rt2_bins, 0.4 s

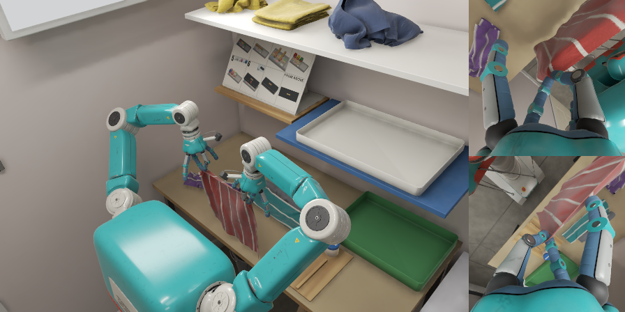R 340 -48 316, 0 20 -98, 100 0 0, 0, tips 0 -5 125, 75 0 122, 0 3 127, -75 0 122. L 339 201 318, 0 -17 -99, 8 -98 17, 0, tips 0 18 122, 75 0 122, 0 6 122, -75 0 122. Base. Camera -256 -722 1153, 51 62 -59, 73 -68 -8

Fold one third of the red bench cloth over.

0 128 132 107 125 126 128 255 128 128 128 128 128 128 128 128 128 128 128 128 129 132 107 133 127 124 255 128 128 128 128 128 128 128 128 128 128 128 128 128 128 128
